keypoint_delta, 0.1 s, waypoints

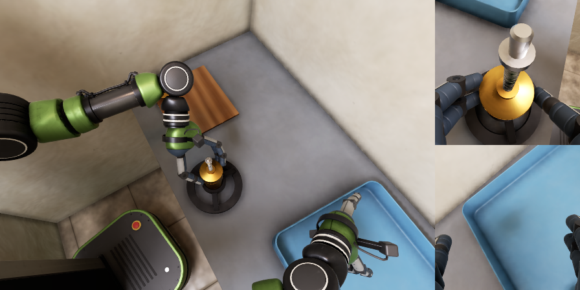R 268 550 39, 67 74 11, -7 21 -98, 126, tips 0 -75 146, 12 74 147, -12 74 147. L -51 581 195, 49 74 -46, -68 0 -73, 54, tips 0 36 145, 12 -36 147, -12 -36 146. Base. Camera 1522, -5 91 41, 100 5 0

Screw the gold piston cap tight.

R500500500500500500499499500 L484500472553500531511500573t500502500i500497500m500498500 B499500500
